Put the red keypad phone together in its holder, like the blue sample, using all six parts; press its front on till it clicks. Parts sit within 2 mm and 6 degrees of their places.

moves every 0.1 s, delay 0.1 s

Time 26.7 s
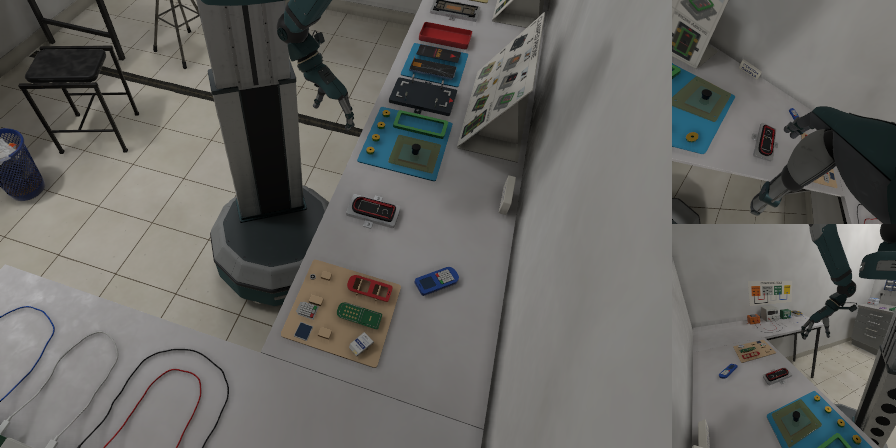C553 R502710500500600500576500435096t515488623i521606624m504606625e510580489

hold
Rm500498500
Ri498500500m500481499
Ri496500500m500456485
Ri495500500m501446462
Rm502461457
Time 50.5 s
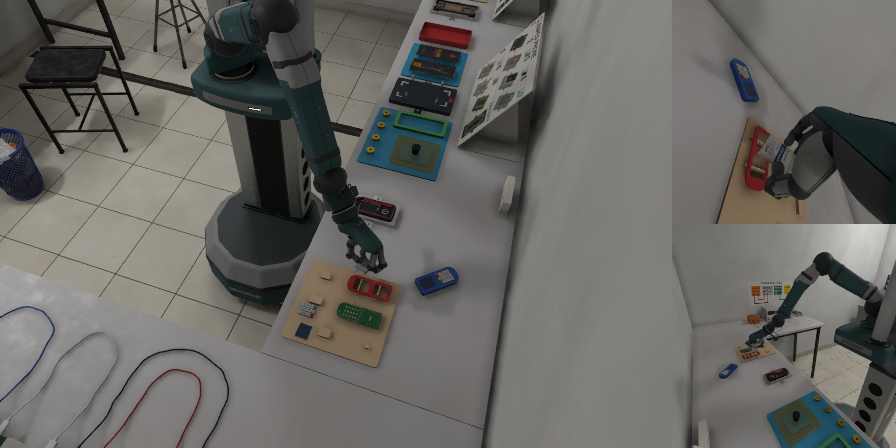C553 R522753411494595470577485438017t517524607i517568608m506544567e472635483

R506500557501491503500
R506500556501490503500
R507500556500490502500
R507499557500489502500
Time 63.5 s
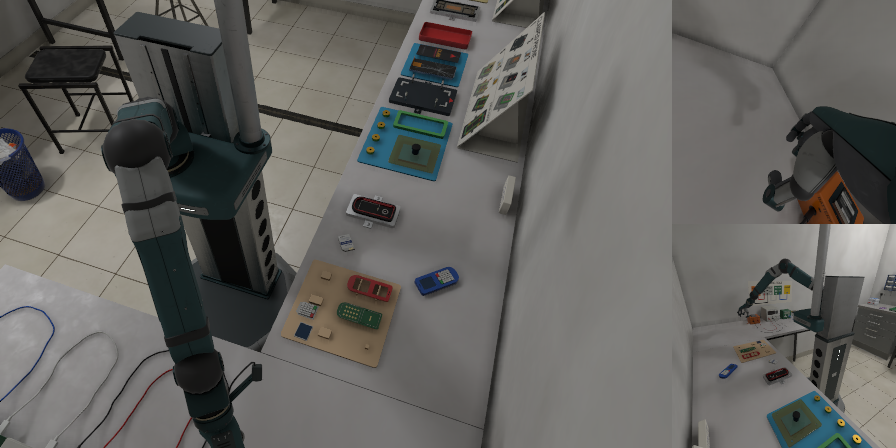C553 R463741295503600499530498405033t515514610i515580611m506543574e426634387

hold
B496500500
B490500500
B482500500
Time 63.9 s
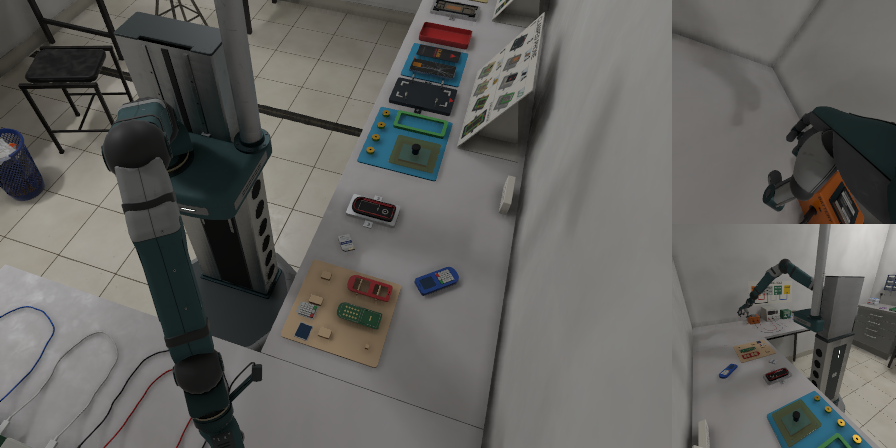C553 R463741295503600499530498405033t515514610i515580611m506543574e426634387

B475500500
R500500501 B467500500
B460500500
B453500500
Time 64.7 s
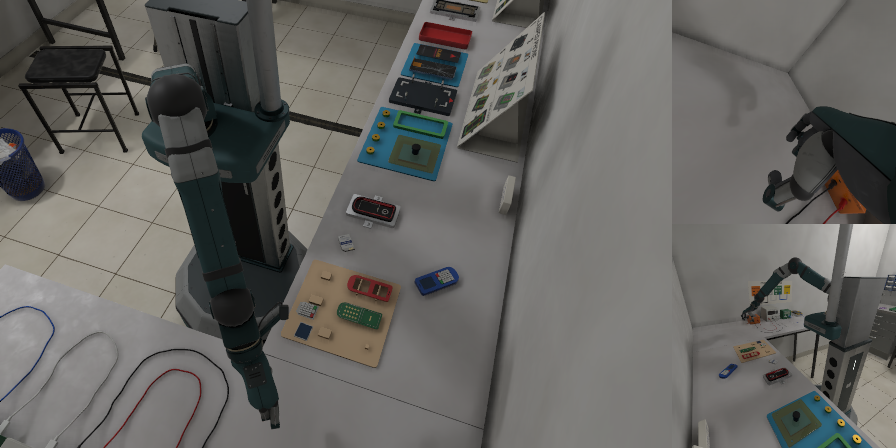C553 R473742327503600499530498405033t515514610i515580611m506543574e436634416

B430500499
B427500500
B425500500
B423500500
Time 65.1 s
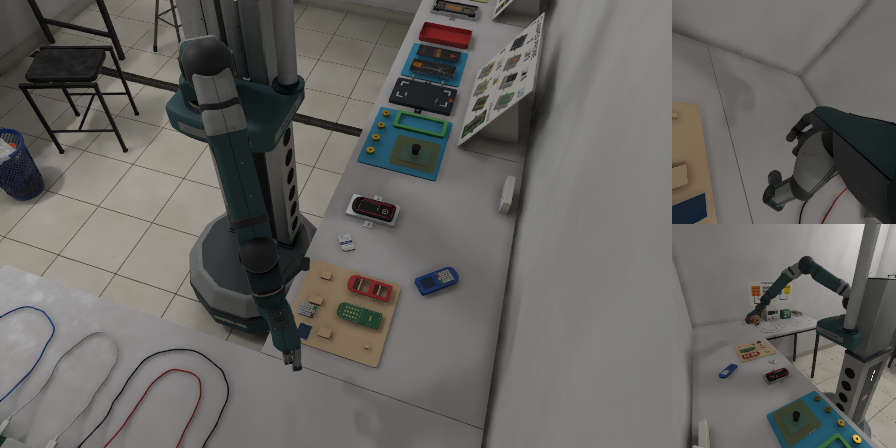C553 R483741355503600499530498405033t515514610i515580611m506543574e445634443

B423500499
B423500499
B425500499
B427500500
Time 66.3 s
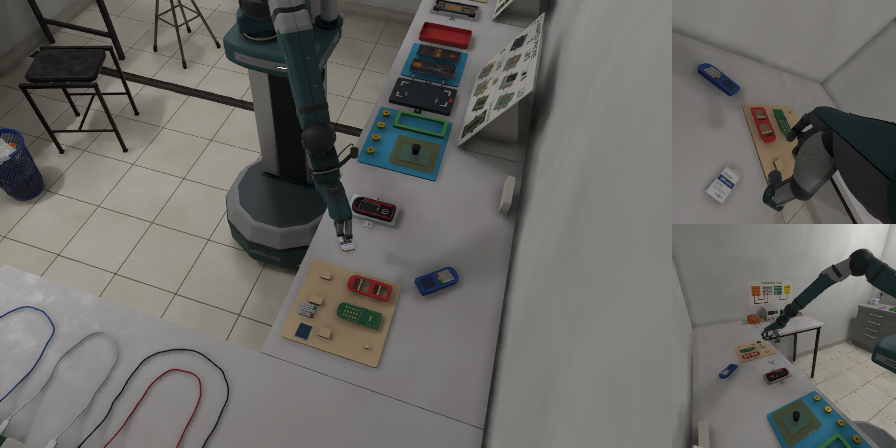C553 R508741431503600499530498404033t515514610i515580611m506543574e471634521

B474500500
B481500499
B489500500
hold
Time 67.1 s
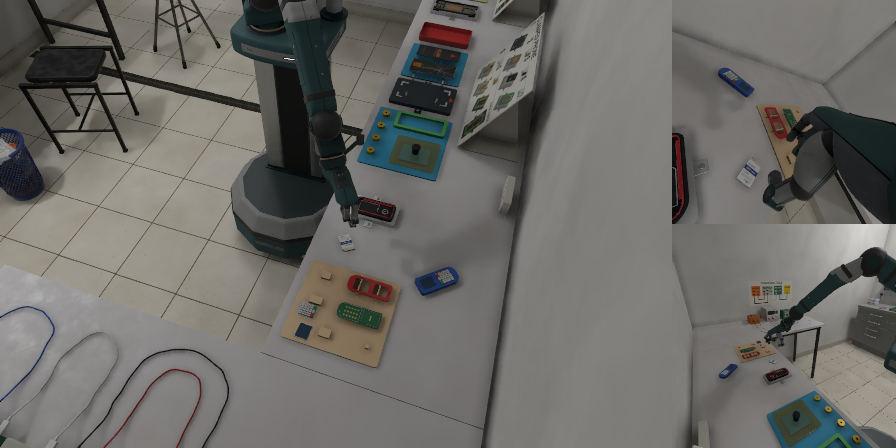C553 R511741441503600499530498404033t515514610i515580611m506543574e475634533

R501534498
R501547497501500500500
R501547497
R500542498
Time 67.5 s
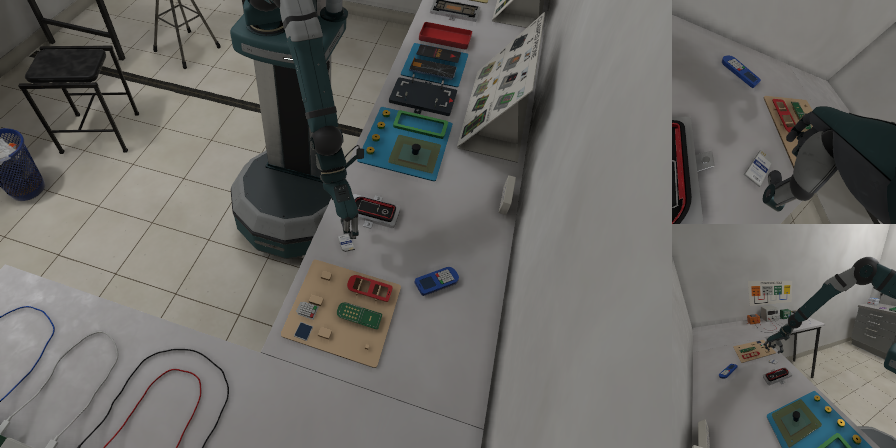C553 R512755440503600500530499404033t515514610i515580611m506543574e476642529

R500534498
R500525499
R500518500
R500512500
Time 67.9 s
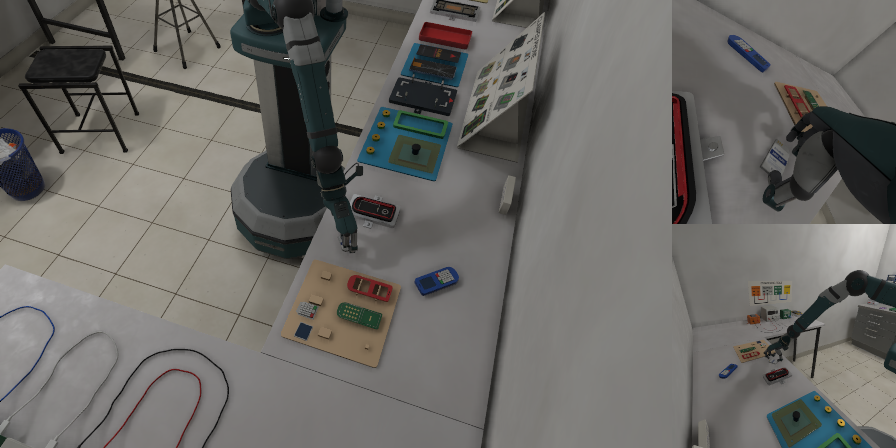C553 R512768439503600500530499404033t515514610i515580611m506543574e478653525

R500509500
R500505500
hold
hold
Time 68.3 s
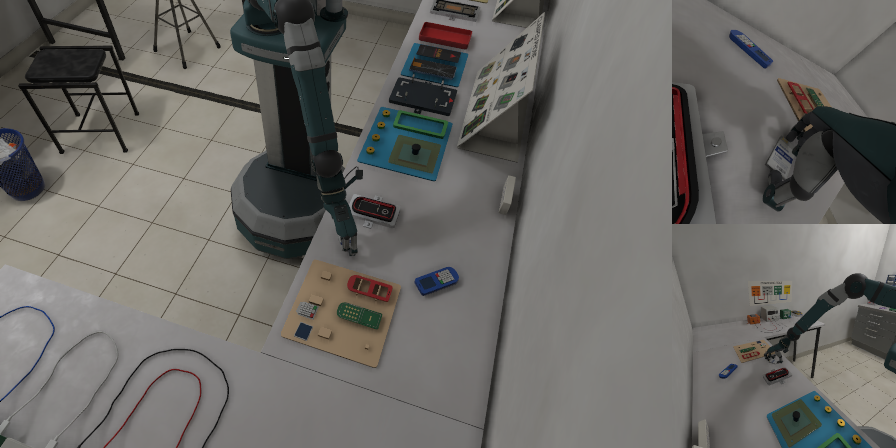C553 R512771439503600500530499404033t515514609i515580611m506543574e478656524

R499501500
R499500499
hold
Rt500499500
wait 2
Rt501505498i501495497
hold
Rt501505498
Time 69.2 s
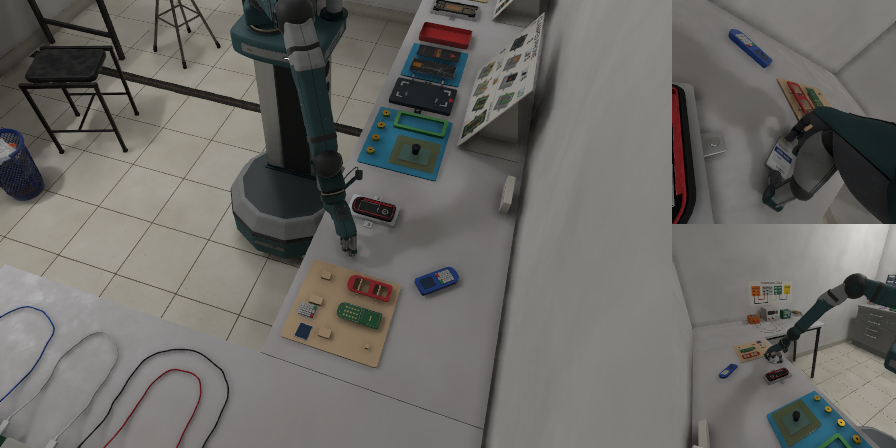C553 R512771439503600500529499404032t516514609i516579610m506543574e478656524

Rt499500500i500501500
Rt500502500i500499500m500500497
R500496500
R500491500i500498500m500500497
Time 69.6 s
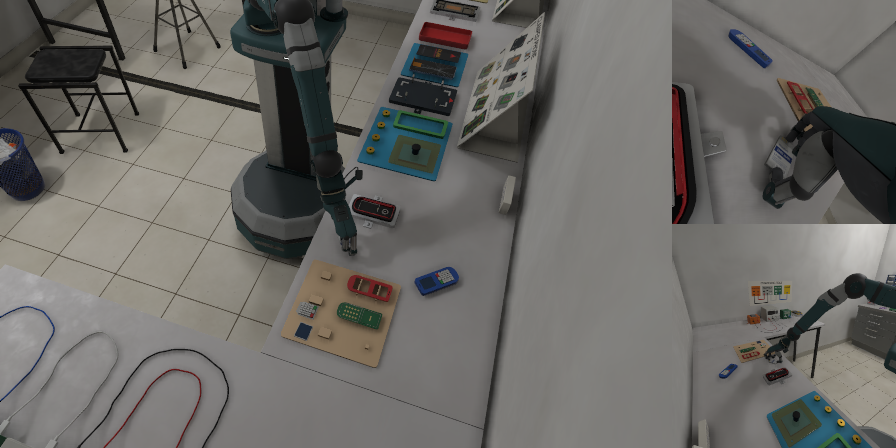C553 R512771439503600500529499404029t516516607i516578608m506543573e478656524

R500485500t500503499i500496499m500500497
R500481501m500500497
R500475502m500500497
R502469505
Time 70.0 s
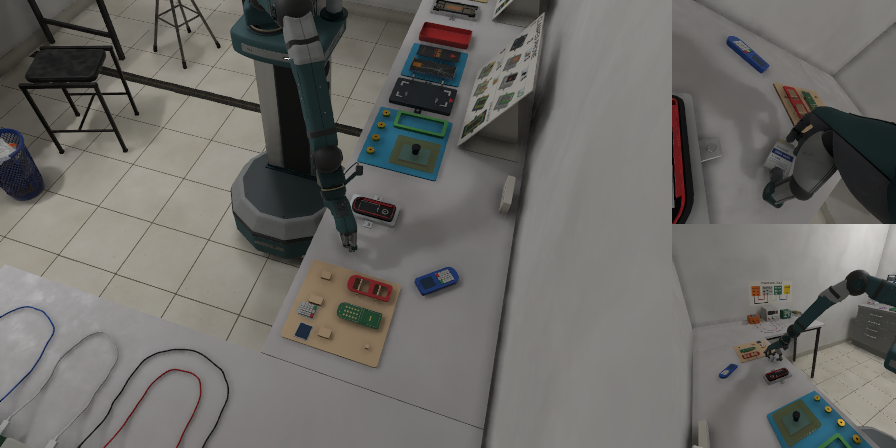C553 R512766439503600500529499404029t516517607i516577608m506544569e478652525

R508471519501498500500m500501498
R514476533500496500500
R519486544500494500500
R521493549500493500500
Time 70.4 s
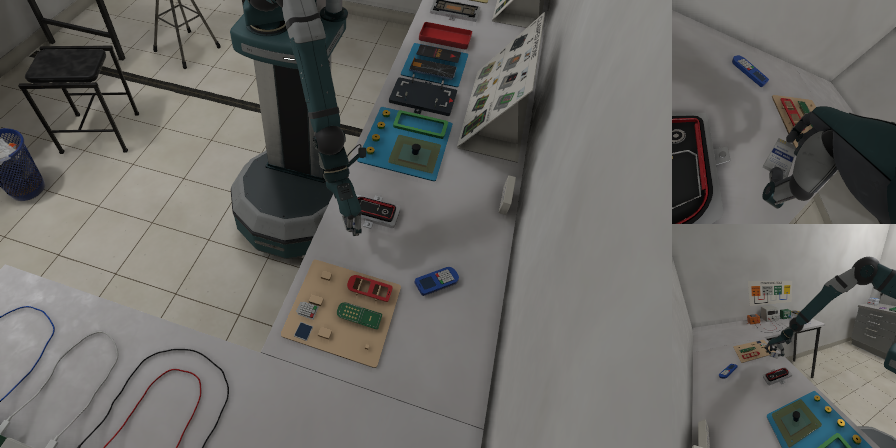C553 R515754448503600499533498406029t516516607i516577608m506544566e479637533

R522498551501493500500
R523498551501492500500
R523498551500492500500
R523498551500491500500
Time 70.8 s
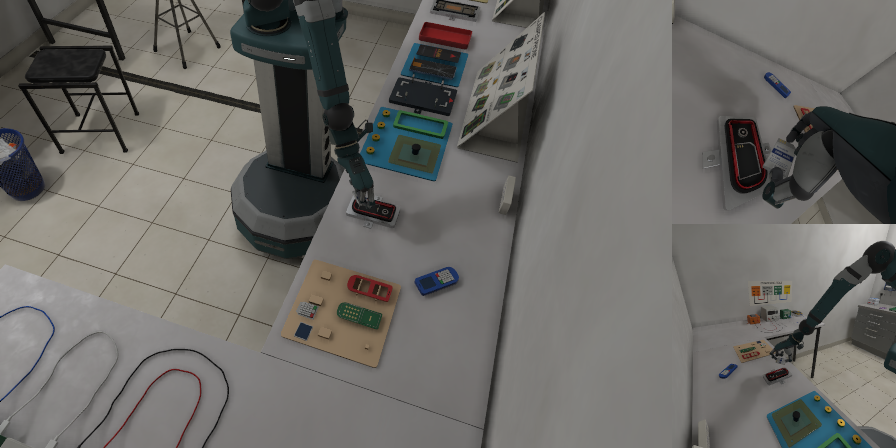C553 R524753469503600500543498410029t516516607i516577608m506544566e483629541

R523498551501491500500
R523498551501491500500
R523498551500490500500
R523498551500490500500
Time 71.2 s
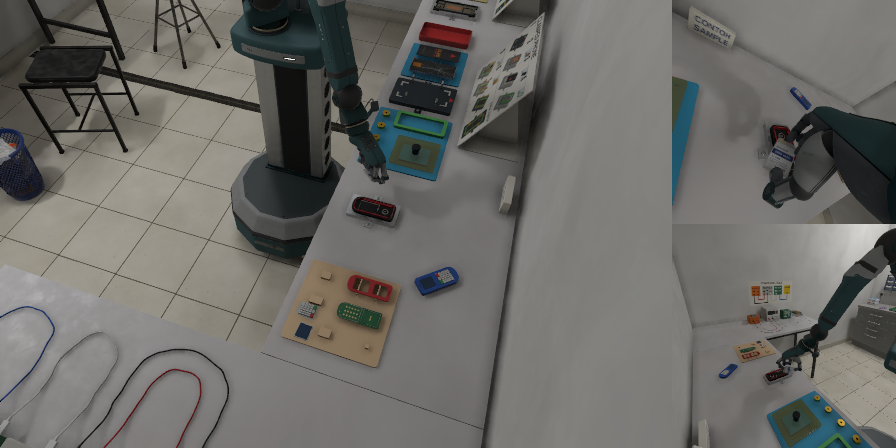C553 R532752490503600500554498416029t516516607i516577608m506544566e488623549

R523498550501490500500
R522498548501490500500
R519499541500491500500
R515499532500493500500
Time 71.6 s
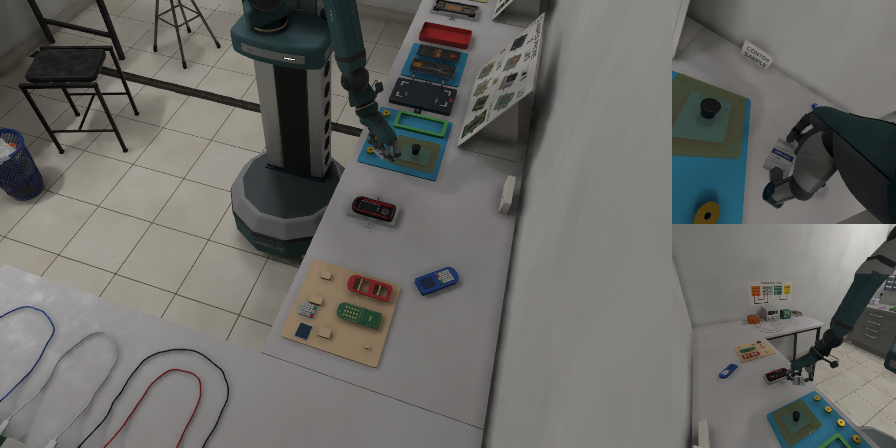C553 R539751507503600500564498423029t516516607i516577608m506544566e491620556

R510500519
hold
R502500502501500500500
hold
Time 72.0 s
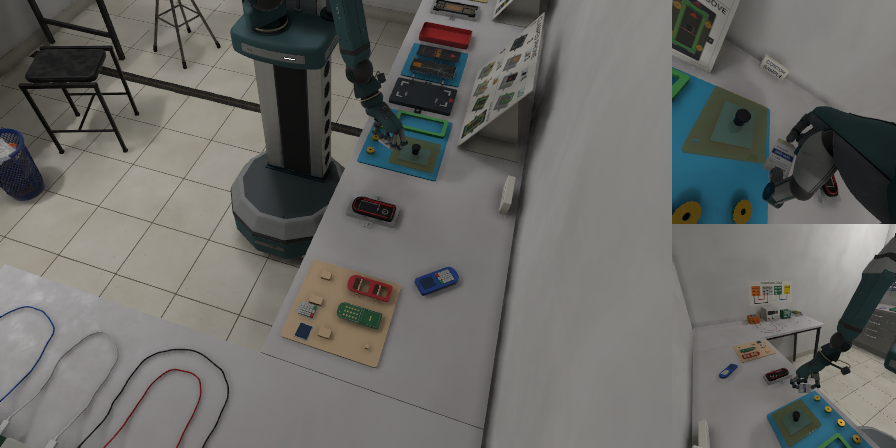C553 R543751515503600500569498427029t516516607i516577608m506544566e493619559

hold
hold
hold
B502500500
B507500499
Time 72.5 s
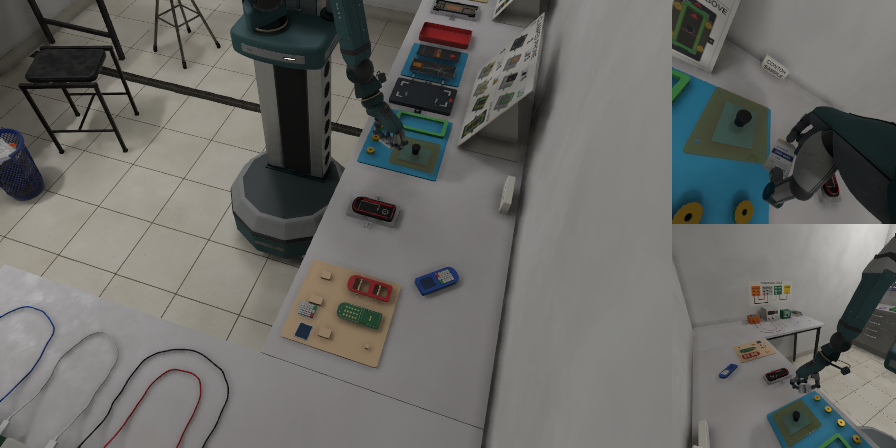C553 R544751515503600501569499427029t516516607i516577608m506544566e493619559

B516500499
R499500499 B525500498
B533500497
B541500496
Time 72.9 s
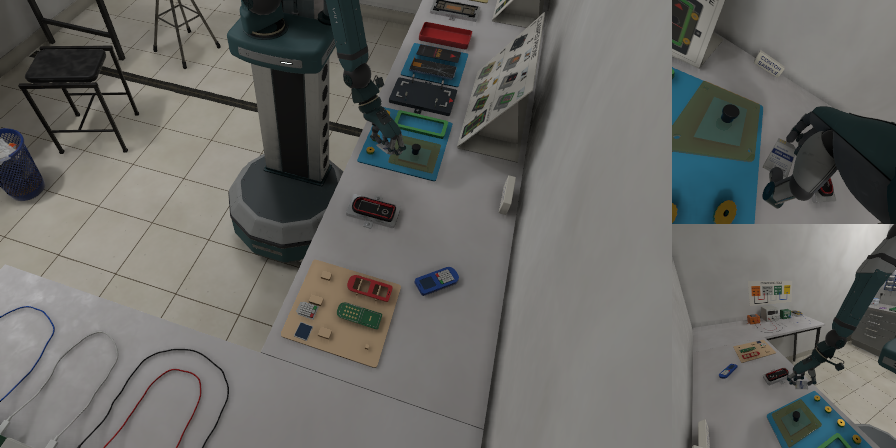C553 R541751508503600501569499427029t516516607i516577608m506544566e491619554

B548500496
B555500495
B561500494
B566500494
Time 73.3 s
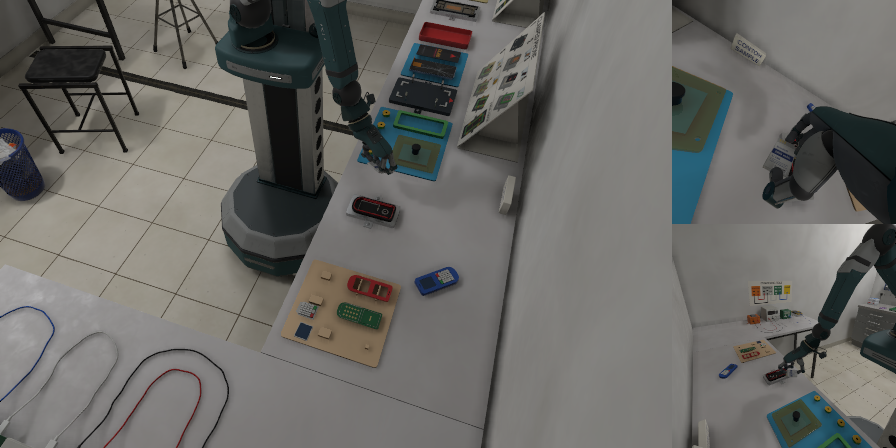C553 R533751488503600500568499426029t516516607i516577608m506544566e485619536

B569499493
B572499493
B575499494
B576500496
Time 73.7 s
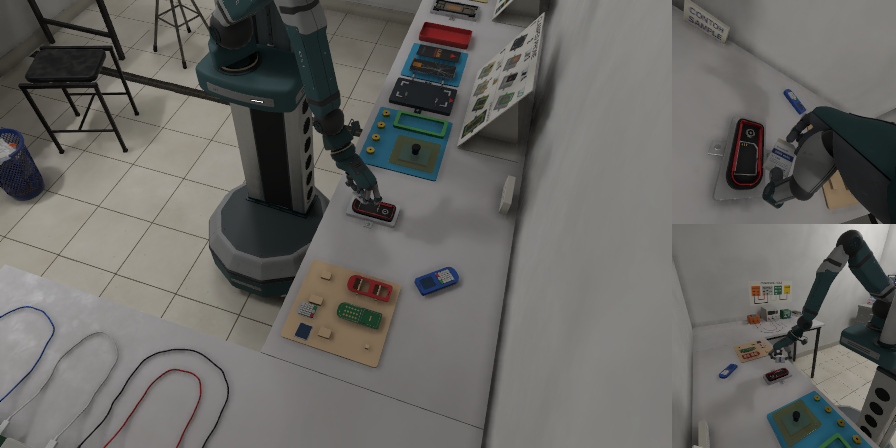C553 R521751460503600501566499425029t516516607i516577608m506544566e474619509

B575500494
B574500494
B572499493
B568499493
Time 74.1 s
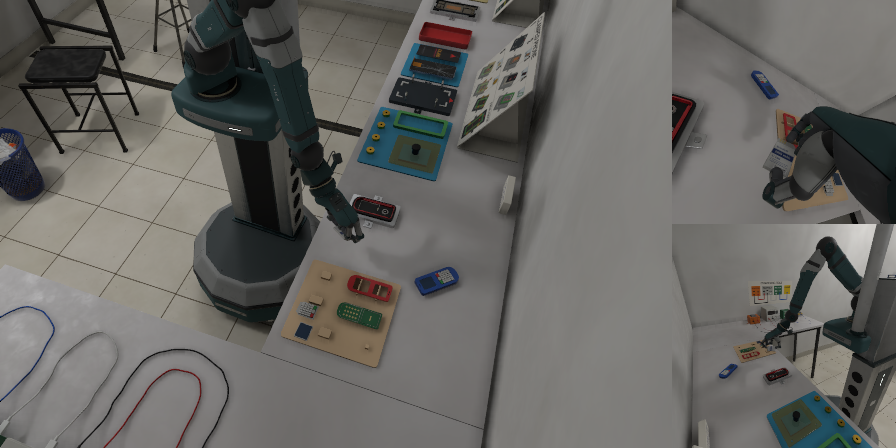C553 R508751430503600500565499424029t516516607i516577608m506544566e462619479

B564500495
B559500497
B553500496
B545500495
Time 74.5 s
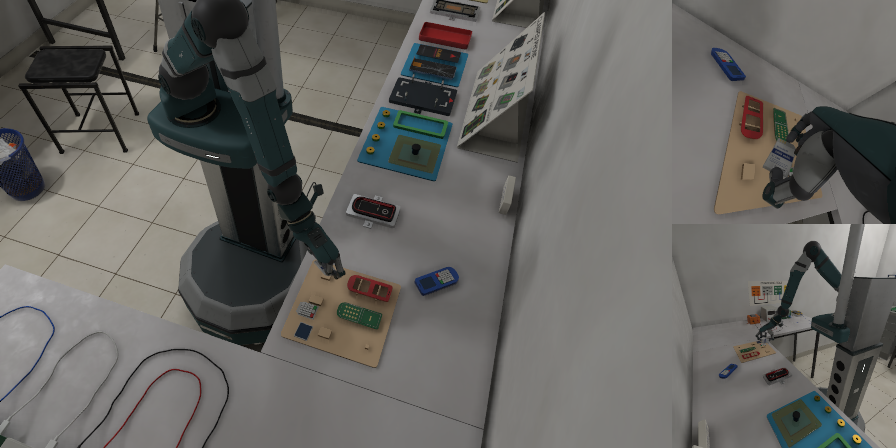C553 R497751405503600501564499423029t516516607i516577608m506544566e451619454

B538500496
B530500497
B522500498
B514500499
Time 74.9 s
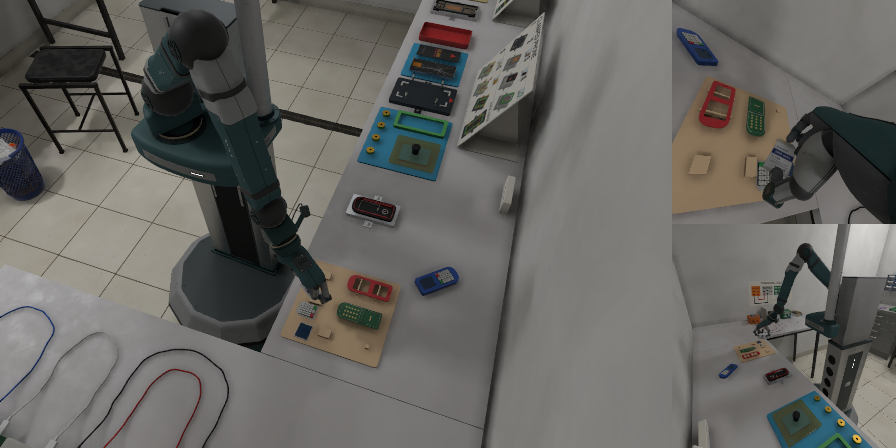C553 R490751390503600501563499422029t516516607i516577608m506544566e444619439

B507500501
B506500510
B513500524
R500500500 B523501540
